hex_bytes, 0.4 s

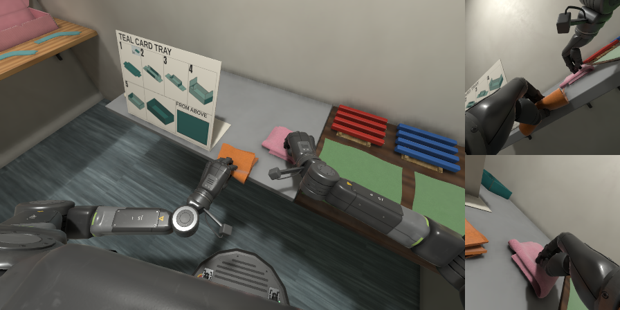R 186 525 400, 0 86 52, -1 -52 86, 0, tips 12 51 121, 21 48 124, 3 53 126, -12 49 121, -28 51 109. L -7 537 319, 38 64 67, -31 77 -56, 4, tips 15 -35 125, 21 -54 127, 3 -54 127, -13 -49 122, -28 -49 110. Base. Head 14 52. Camera 1357, -1 82 57, 100 1 0

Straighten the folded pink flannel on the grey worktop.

8598A06DE9238946C8E017F371883C80A8A181E7FB87A8118008697FB8078537F7800800800800800800FFF800800800800800800800800800800800800800800800800800800800800
